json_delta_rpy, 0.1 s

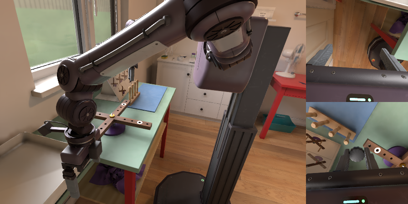R 484 -211 207, 0 0 -100, -51 86 0, 32. L 424 464 155, 0 0 -100, 0 -100 0, 110. Base. Camera 212 782 568, 11 -89 -45, -98 -16 7

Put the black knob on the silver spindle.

{"right": {"position": {"x": 2.1, "y": 23.7, "z": 0.3}, "rotation": {"roll": 0.1, "pitch": 0.0, "yaw": 9.7}, "grip": 0.00}}
